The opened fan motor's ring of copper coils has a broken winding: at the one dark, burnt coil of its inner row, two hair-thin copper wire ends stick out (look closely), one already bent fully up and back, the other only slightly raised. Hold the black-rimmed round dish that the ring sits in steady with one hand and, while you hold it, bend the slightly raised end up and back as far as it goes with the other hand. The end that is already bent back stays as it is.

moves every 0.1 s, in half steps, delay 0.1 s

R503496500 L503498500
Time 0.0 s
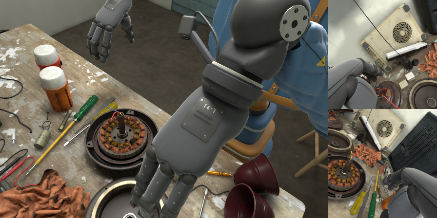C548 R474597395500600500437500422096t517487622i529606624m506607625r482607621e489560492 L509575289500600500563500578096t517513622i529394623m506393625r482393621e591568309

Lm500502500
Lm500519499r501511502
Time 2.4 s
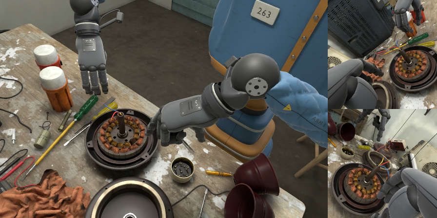C548 R465619374506599489524488404029t517523624i525569624m506570625r485570621e480568473 L514609328500600500600500495071t517513622i529395624m506456575r487459567e610581306

R502546491496462502500t499500500i500501500m500499500 L478562544500538500500
R502542494496462502500t500498501i500503501m500501500 L471558533502538501500
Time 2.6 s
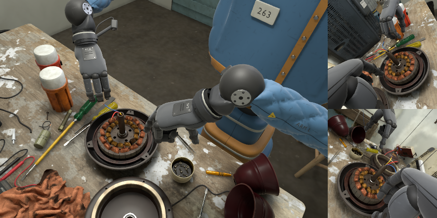C548 R465624373508599488538486408023t517528623i525566624m506568624r485570621e481572469 L511616333500600500598500480071t517513622i529395624m506456575r487460567e608582308

R504534495494462500500 L466550521502538501500
R503526497494468500500t500498500m500501500 L469538508502532501500
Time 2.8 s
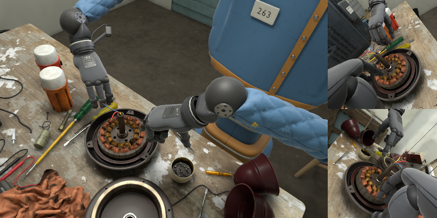C548 R465628373510599487550484415029t517524624i526570625m506570624r485570621e481576464 L507622335500600500594500466071t517513622i529395624m506456575r487460567e604581310

R504518498496474502500 L476526503500524500500
R504508501499484502500 L487514500499514502500
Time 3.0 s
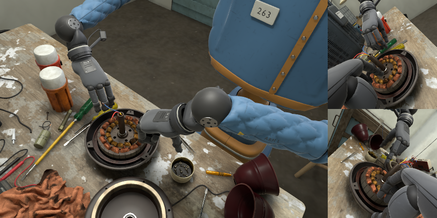C548 R465631372511598486559482421030t517524623i526570625m506570624r485570621e481577461 L504625336501600500590500457071t517513622i529395624m506456575r487460567e600580312

R503500500
L503498500
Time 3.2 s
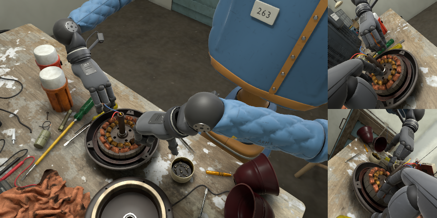C548 R465631372511598486561482423030t517524623i526570625m506570624r485570621e481578460 L503626336500600500589500455071t517513622i529395624m506456575r487460567e600580312

L504498501500500500500
hold
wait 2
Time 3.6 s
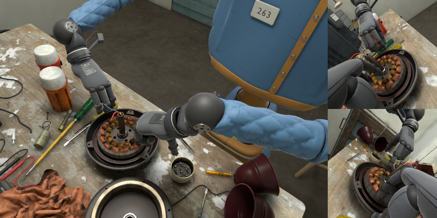C548 R465631372511598486561483422030t517524623i526570625m506570624r485570621e481578460 L503626336500600500589500455071t517513622i529395624m506456575r487460567e600580312

L503496500
R504494501 L504494501
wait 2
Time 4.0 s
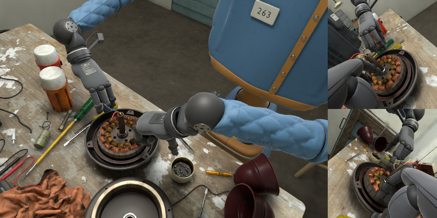C548 R465631372511598486561483422030t517524623i526570625m506570624r485570621e481577460 L503626336500600500589500455071t517513622i529395624m506456575r487460567e600580312

R503500503i500499500r500499500
R505512504t500504500i499494500m500496500r500494500 L505498504
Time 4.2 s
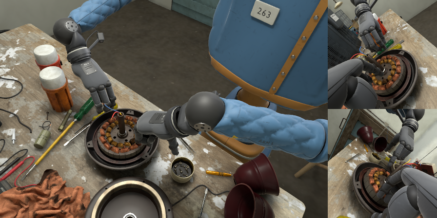C548 R465631373511598486561483422030t517524623i526570625m506570624r485570621e481578460 L504626336500600500589500455071t517513622i529395624m506456575r487460567e600580312

R506526502 L508500507
R507532501t500504500i499494499m500495500r501494500 L508502509
